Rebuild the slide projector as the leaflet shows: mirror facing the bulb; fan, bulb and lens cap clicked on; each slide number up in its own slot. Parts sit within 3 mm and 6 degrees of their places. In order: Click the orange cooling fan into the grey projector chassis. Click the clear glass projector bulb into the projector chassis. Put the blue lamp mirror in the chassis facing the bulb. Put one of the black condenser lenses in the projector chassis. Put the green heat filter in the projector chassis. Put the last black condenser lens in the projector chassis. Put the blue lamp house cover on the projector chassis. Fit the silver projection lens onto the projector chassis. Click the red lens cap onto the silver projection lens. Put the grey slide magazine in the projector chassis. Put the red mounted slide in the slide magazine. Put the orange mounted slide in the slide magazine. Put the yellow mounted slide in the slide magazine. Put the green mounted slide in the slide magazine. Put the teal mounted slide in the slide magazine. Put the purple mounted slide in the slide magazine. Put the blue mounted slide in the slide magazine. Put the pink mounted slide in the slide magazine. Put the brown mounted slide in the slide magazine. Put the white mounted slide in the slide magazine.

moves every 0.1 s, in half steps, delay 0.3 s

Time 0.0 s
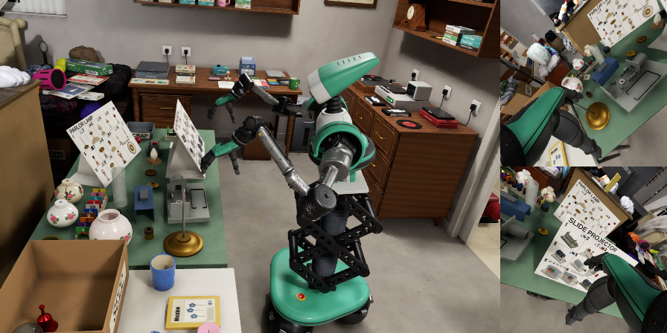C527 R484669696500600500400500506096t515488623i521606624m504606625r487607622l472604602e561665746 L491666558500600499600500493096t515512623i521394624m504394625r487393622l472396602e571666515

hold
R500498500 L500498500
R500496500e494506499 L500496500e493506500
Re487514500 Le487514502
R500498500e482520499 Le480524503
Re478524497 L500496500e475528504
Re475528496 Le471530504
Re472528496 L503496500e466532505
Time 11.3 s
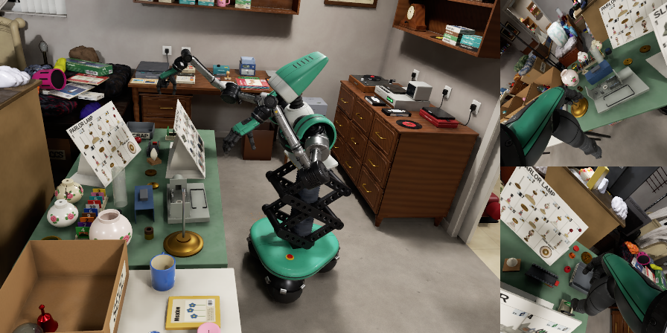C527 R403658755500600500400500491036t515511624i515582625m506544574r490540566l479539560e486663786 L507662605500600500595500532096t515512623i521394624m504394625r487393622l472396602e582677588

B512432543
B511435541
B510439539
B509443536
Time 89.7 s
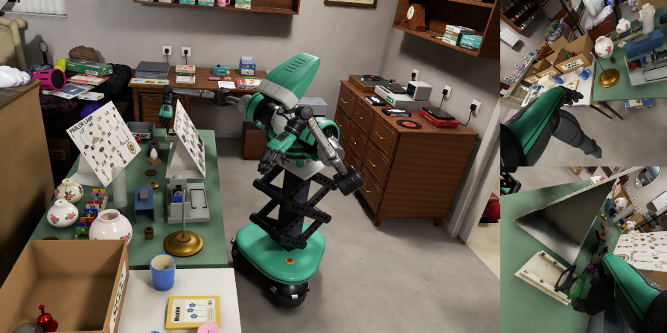C527 R402723782490600498510499401032t515514624i515578625m507544572r490540563l479539557e480671787 L537662568500600500579500561096t515512623i521394624m504394625r487393622l472396602e613677576

Rm500500497r500500497l500500498
R500496500
R500478500m500500497r500501497l500501498
R500458500
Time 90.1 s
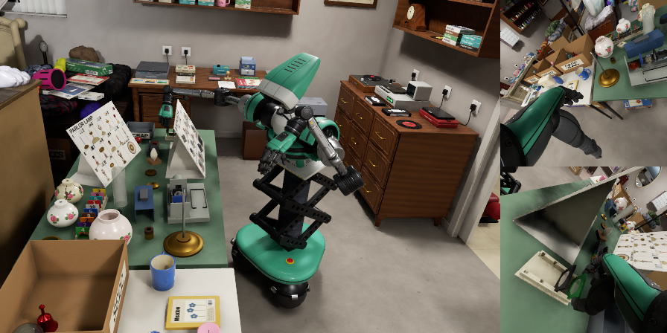C527 R402723782490600498510499401032t515514624i515578626m507544568r490540560l479539554e480671787 L537662568500600500579500561096t515512623i521394624m504394625r487393622l472396602e613677576

R499446496t500516498m500500497l500501498
R500444487500502500500r499501499
R500454460500508500500
R500466430498512501500m500501499r499501499l500501499
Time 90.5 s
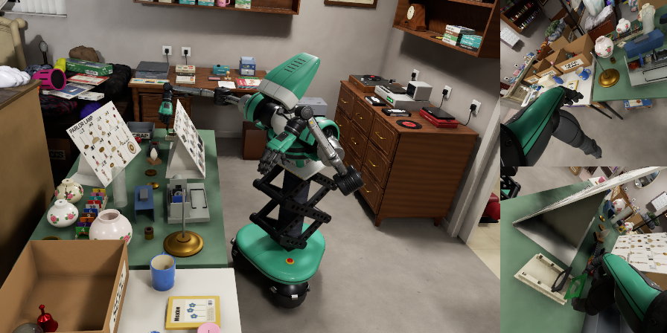C527 R402716782490599498510499401032t515514624i515578626m507544565r491541557l479541552e480669787 L537662568500600500579500561096t515512623i521394624m504394625r487393622l472396602e613677576

R502476406498514501500
R501478394498518501500
R501480392497520502500
R501478392497518502500
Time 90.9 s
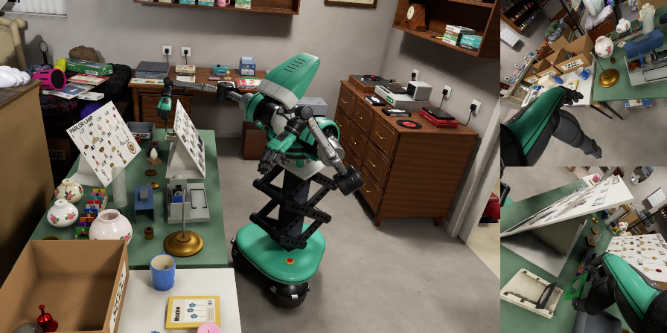C527 R402708769490599499503499400032t514514624i515578626m507545563r490542556l478542551e485661791 L537662568500600500579500561096t515512623i521394624m504394625r487393622l472396602e613677576

R500478390496518501500
R499480388497520502500
R500480390497520502500
R501480389497520502500
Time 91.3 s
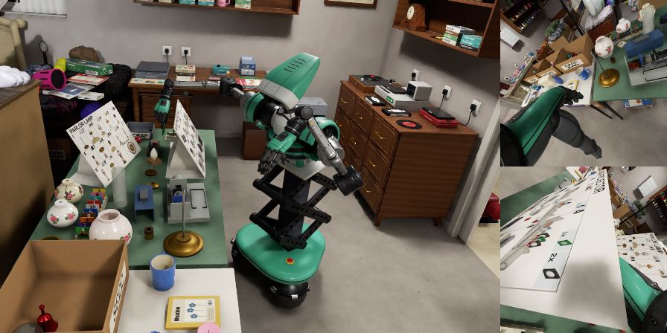C527 R402703746489599499489498401032t514514624i515578626m507545563r490542556l478542551e486658792 L537662568500600500579500561096t515512623i521394624m504394625r487393622l472396602e613677576

R500480390497520502500
R500480390497520502500
R501480392497522502500e455568454
R503478390497522502500e456556445
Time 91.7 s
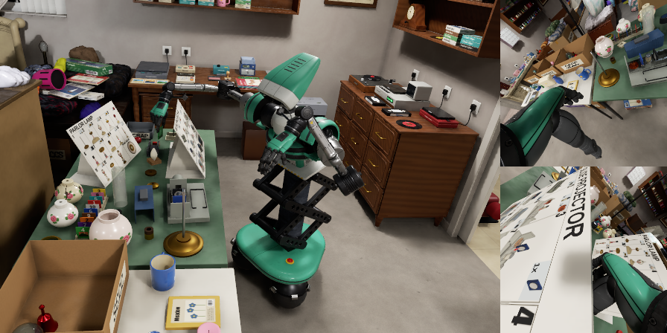C527 R402699723488599499475496403032t514514624i515578626m507545563r490542556l478542551e482665789 L537662568500600500579500561096t515512623i521394624m504394625r487393622l472396602e613677576

R505478391498522504500
R510480390498522504500
R511480392497524502500
R514482392497526502500
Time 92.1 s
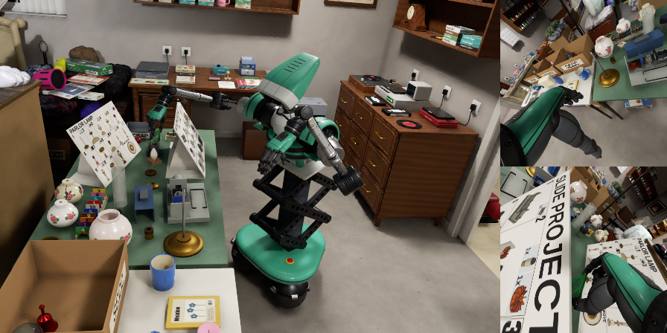C527 R403695699487599499460494408032t514514624i515578626m507545563r490542556l478542551e473678777 L537662568500600500579500561096t515512623i521394624m504394625r487393622l472396602e613677576

R518484391497526502500
R524486392498526504500
R528486394498528504500
R532488396497530502500
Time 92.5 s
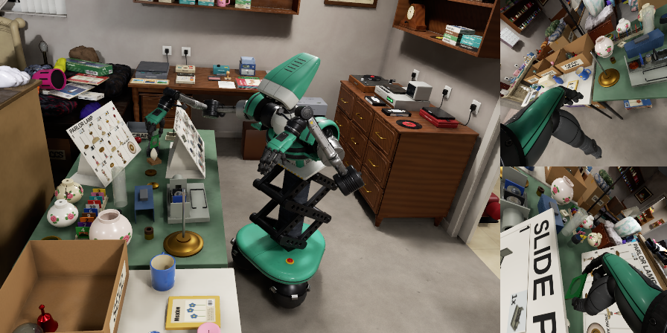C527 R405691679487599500446493416032t514514624i515578626m507545563r490542556l478542551e466683765 L537662568500600500579500561096t515512623i521394624m504394625r487393622l472396602e613677576

R539492398497530502500
R545496401497530502500e491494412
R552498403497532502500
R557502407497534502500
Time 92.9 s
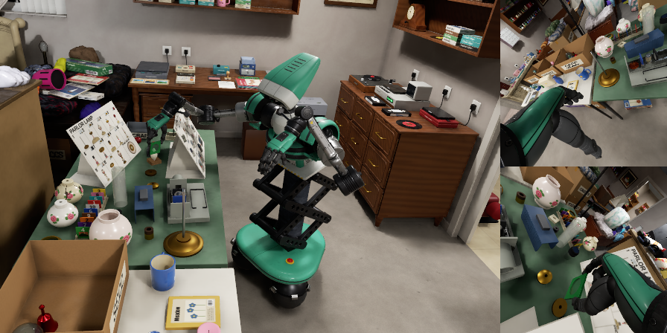C527 R413689654486599501428490431032t514514624i515578626m507545563r490542556l478542551e460685741 L537662568500600500579500561096t515512623i521394624m504394625r487393622l472396602e613677576

R563506408498534504500
R565510411498532504500
R571514414497532502500
R573518420497532502500e531492409
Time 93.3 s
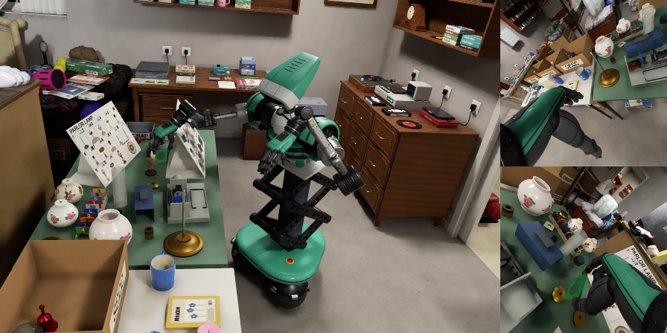C527 R425689634485599503414488451032t514514624i515578626m507545563r490542556l478542551e461684721 L537662568500600500579500561096t515512623i521394624m504394625r487393622l472396602e613677576

R569522428497528502500e534490419
R560522440497524502500e531482434
R543518458498518501500e522482453
R528514474498510501500
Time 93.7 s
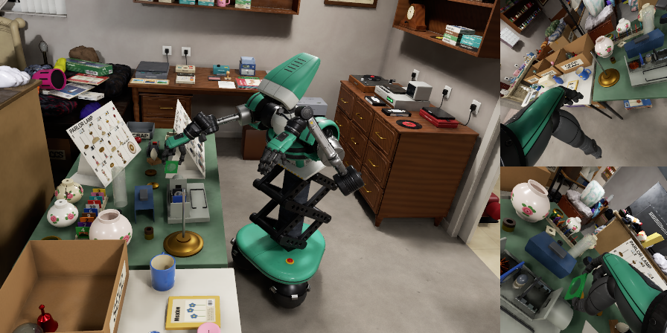C527 R440693617484599504405486472032t514514624i515578626m507545563r490542556l478542551e468682701 L537663567500600500579500561096t515512623i521394624m504394625r487393622l472396602e613677576

R514508489500504500500
R505502496
hold
hold
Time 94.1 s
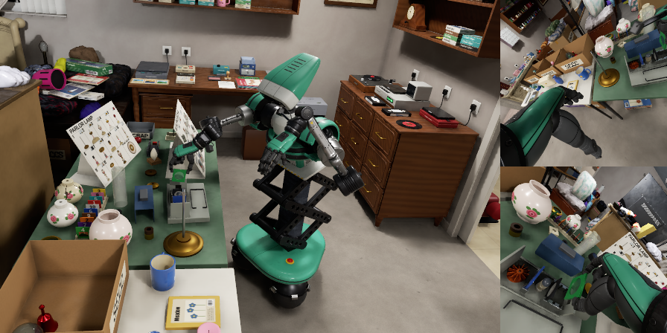C527 R446697610484599505403485481032t514514624i515578626m507545563r490542556l478542551e472680694 L537663567500600500579500561096t515512623i521394624m504394625r487393622l472396602e613677576

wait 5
R498502501497500500500
R497508502494502499500
R498520501
R500532500
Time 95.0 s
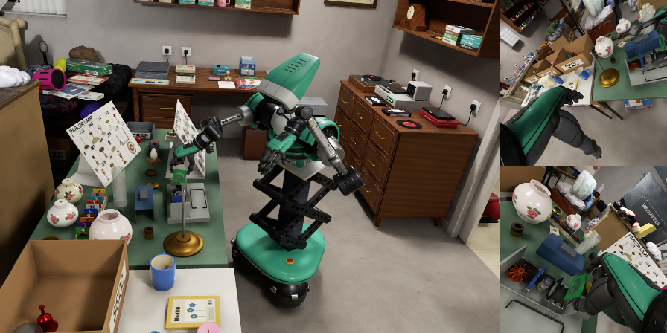C527 R446697610484599505403485481032t514514624i515578626m507545563r490542556l478542551e472680694 L537662568500600500579500561096t515512623i521394624m504394625r487393622l472396602e613677576

R500536500
R500536500
R501530502
R501522502
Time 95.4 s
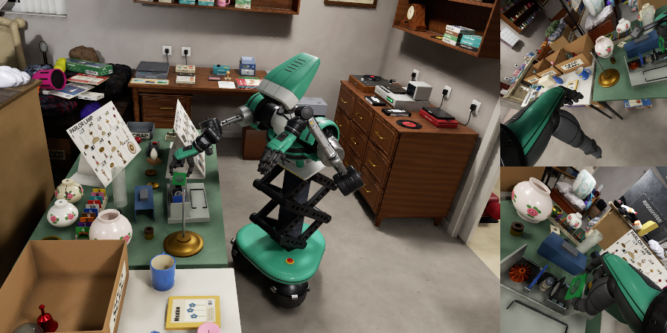C527 R446702610484599503403485482032t514514624i515578626m507545563r490542556l478542551e472684696 L537662568500600500579500561096t515512623i521394624m504394625r487393622l472396602e613677576

R501516502
R500512500
R503508500
R506504501
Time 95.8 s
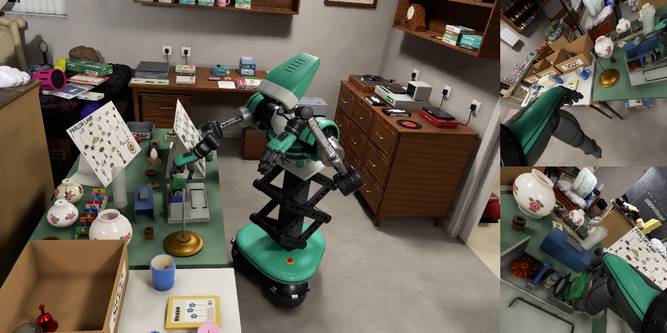C527 R446708610484599503403485482032t514514624i515578626m507545563r490542556l478542551e472687696 L537662568500600500579500561096t515512623i521394624m504394625r487393622l472396602e613677576

R503506500499500496500
R498510501501500492500
R493516500503500488500
R492520499504498485500
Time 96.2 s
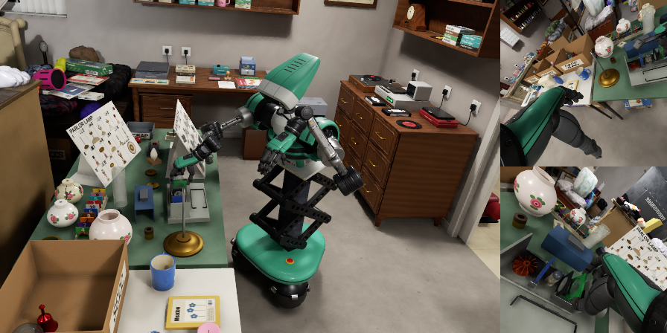C527 R446710610485599502403485482032t514515624i515578626m507545563r490542556l478542551e472688697 L537662568500600500579500561096t515512623i521394624m504394625r487393622l472396602e613677576

R493522498502498486500
R494520499501500492500
R498512501501500494500
R500506500
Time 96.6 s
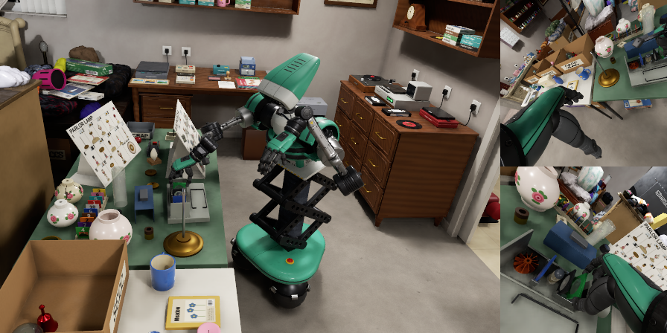C527 R445714610494600504402495481032t514515624i515578626m507545563r490542556l478542551e473689696 L537662568500600500579500561096t515512623i521394624m504394625r487393622l472396602e613677576

R500502500
hold
hold
Re492484503
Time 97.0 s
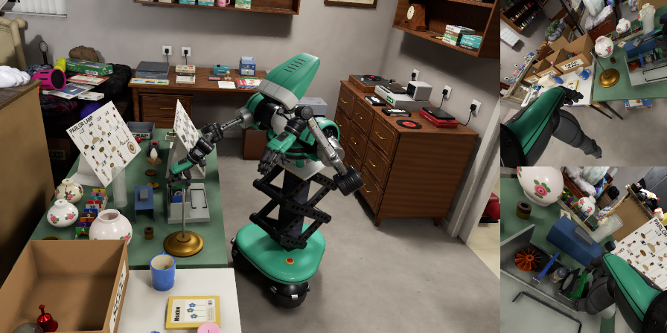C527 R445716610497600505402498481032t514515624i515578626m507545563r490542556l478542551e473689696 L537662568500600500579500561096t515512623i521394624m504394625r487393622l472396602e613677576

Re486468508
Re483460508
Re483458508
Re485456506
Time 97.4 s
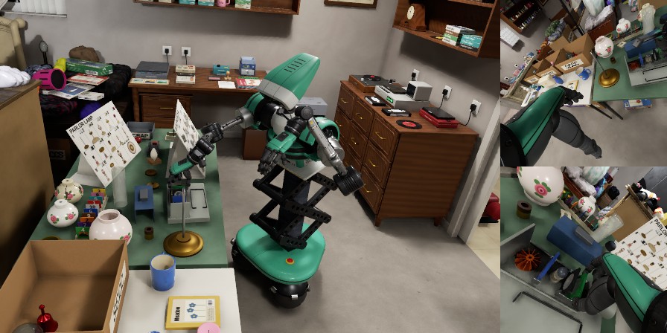C527 R445716610497600505402498481032t514515624i515579626m507545563r490542556l478542551e472688696 L537662568500600500579500561096t515512623i521394624m504394625r487393622l472396602e613677576

hold
hold
hold
R500500500t502513499i502486498r500501500
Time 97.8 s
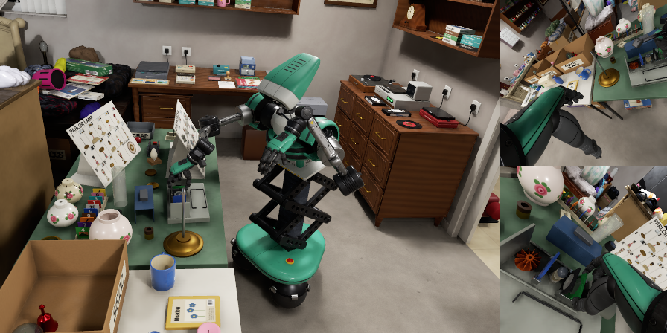C527 R445716610497600505402498481032t514515624i515578626m507545563r490542556l478542551e469678698 L537662568500600500579500561096t515512623i521394624m504394625r487393622l472396602e613677576

Rt501505500i501494500
Rt500499500i500501500r500499500
Rr500499500
Rt500499500i500502500
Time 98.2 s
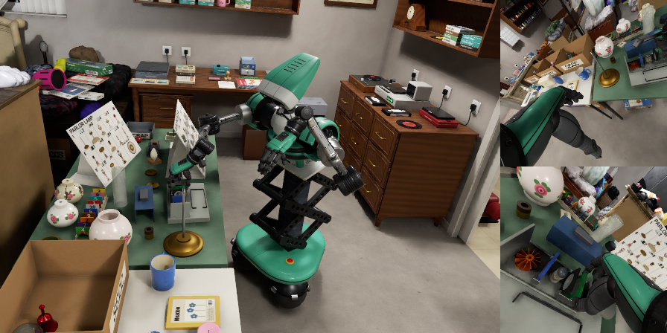C527 R445716610497600505402498481032t514514624i515578626m507545563r490542556l478542551e469679698 L537662568500600500579500561096t515512623i521394624m504394625r487393622l472396602e613677576

Rt500498500i500502500
Rt500496500i500504500
Rm500500501l500500501
Rt500498500m500499505r500499504l500499503
Rt501500500m500498507
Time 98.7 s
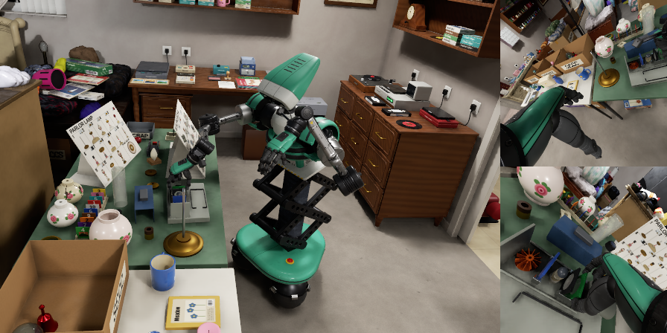C527 R445716610497600505402498481037t514511624i515582626m507545563r490542556l478542551e469679698 L537662568500600500579500561096t515512623i521394624m504394625r487393622l472396602e613677576

Rm500499507r500499507l501498505
Ri500499500m500500506l500499503
R501498502r500500504l501498503
R501482502r500500502l501499503e498486501
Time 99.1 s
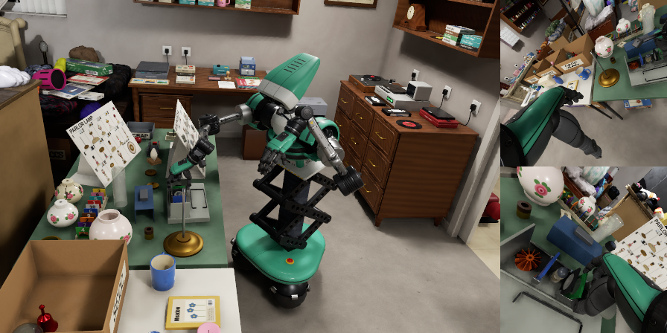C527 R445716610497600505402498481039t515510624i515584626m507543570r490540561l478540554e469679698 L537662568500600500579500561096t515512623i521394624m504394625r487393622l472396602e613677576

R498462501m500500501r500500502e499476498
R495448504e497474502
R491446512500496500500t500498500i500502500l500500501e492476509
R473450530500488500500
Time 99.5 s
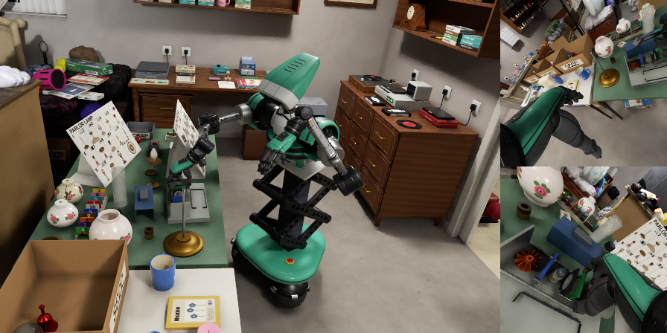C527 R445713610497600505402498481039t515510624i515584626m507544573r490540565l479539558e469676698 L537662568500600500579500561096t515512623i521394624m504394625r487393622l472396602e613677576

R452454553500478500500
R439460571499472498500
R436462581499470498500
R438466584500468497500e475492599
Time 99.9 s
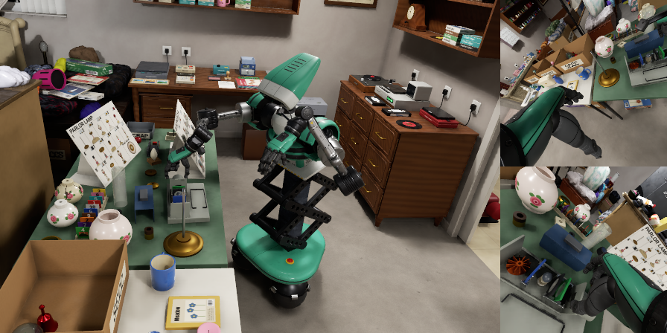C527 R441703614497600505403498475041t515508624i515585626m507543574r490540566l479539559e466673701 L537663567500600500579500561096t515512623i521394624m504394625r487393622l472396602e613677576

R439470586500466497500e482492599
R442472589500464497500e489496598
R445476594499464498500e497500595
R452482596499464498500e504502595
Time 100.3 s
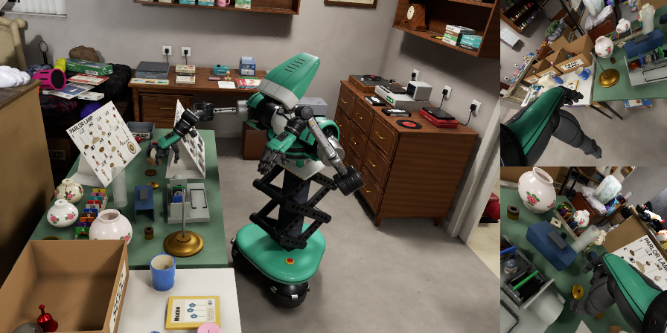C527 R426695633497600503413499451041t515508624i515585626m507543574r490540566l479539559e459671726 L537662568500600500579500561096t515512623i521394624m504394625r487393622l472396602e613677576

R458486597500464497500
R465492599500464497500
R469496601499462498500
R474500605499462498500
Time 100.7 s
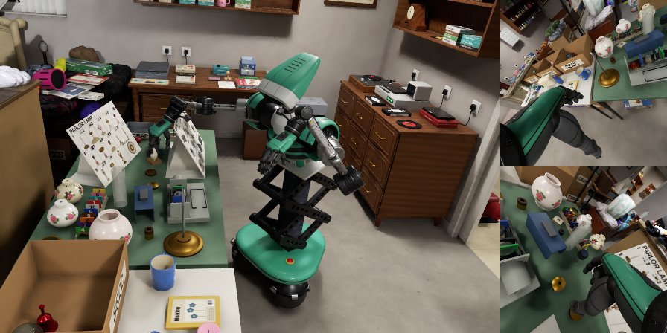C527 R416691651496600502427499432041t515508624i515585626m507543574r490540566l479539559e458671742 L537662568500600500579500561096t515512623i521394624m504394625r487393622l472396602e613677576

R478504607500462497500
R483508608500464497500
R488512607500466497500
R492516609500466497500
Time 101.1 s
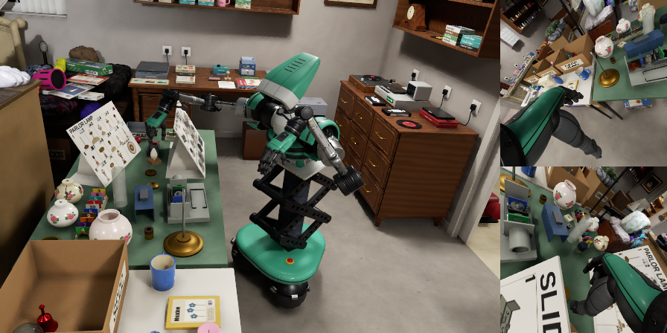C527 R409691675497600501451499413041t515508624i515585626m507543574r490540566l479539559e464672763 L537662568500600500579500561096t515512623i521394624m504394625r487393622l472396602e613677576

R495518609500468497500
R496518608500470497500
R499520608500472497500
R501522607499474498500
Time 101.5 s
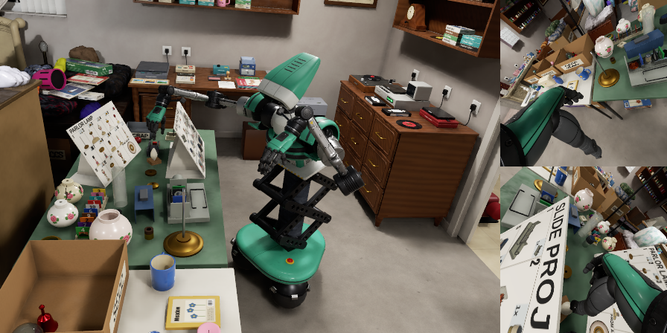C527 R407694698497600500473499404041t515508624i515585626m507543574r490540566l479539559e471671776 L537662568500600500579500561096t515512623i521394624m504394625r487393622l472396602e613677576

R502522609499478498500
R502522609500480497500
R502522609500482497500
R502524606500486497500
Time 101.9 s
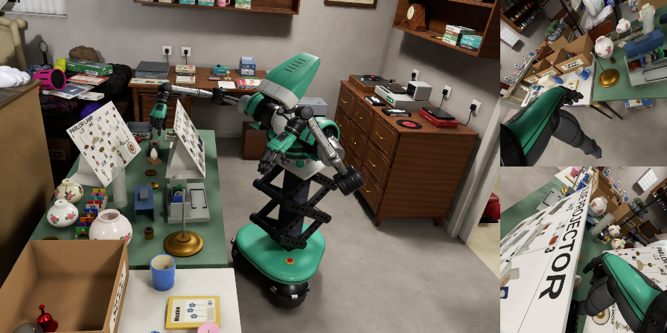C527 R407699721497600499492499400041t515508624i515585626m507543574r490540566l479539559e478668785 L537662568500600500579500561096t515512623i521394624m504394625r487393622l472396602e613677576

R505524606502488499500
R508522607502488499500
R508522607500490500500
R508522607500494500500
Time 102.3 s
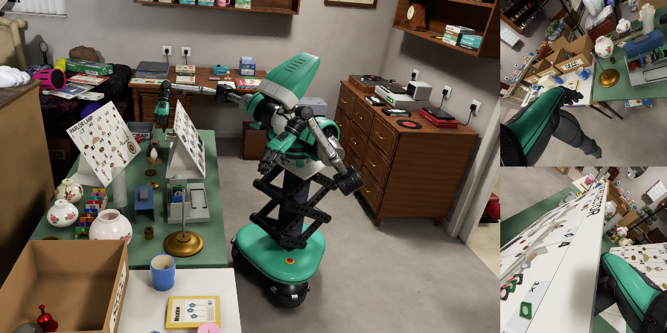C527 R407704744498600499503499400041t515508624i515585626m507543574r490540566l479539559e483665790 L537662568500600500579500561096t515512623i521394624m504394625r487393622l472396602e613677576

R509520606502496499500
R512518599502496499500
R513516588
R512512569
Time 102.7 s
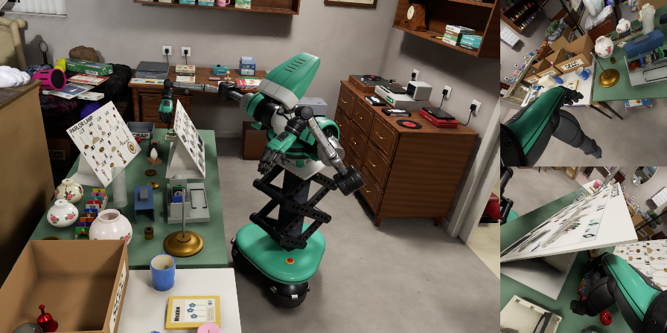C527 R408709767498600498508499400041t515508624i515585626m507543574r490540566l479539559e486663792 L537662568500600500579500561096t515512623i521394624m504394625r487393622l472396602e613677576

R509508546
R505504524
hold
R500500500
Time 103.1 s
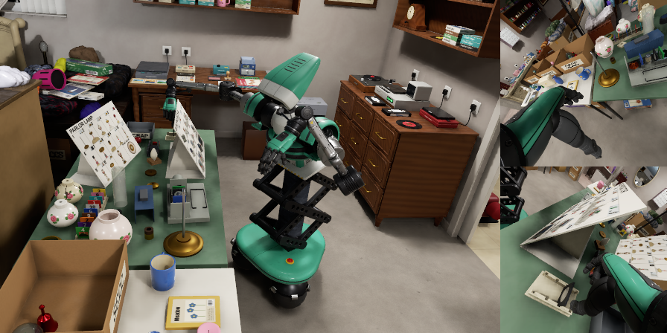C527 R411712782498600498509499400041t515508624i515585626m507543574r490540566l479539559e486663792 L537662568500600500579500561096t515512623i521394624m504394625r487393622l472396602e613677576

hold
R500500500
hold
hold
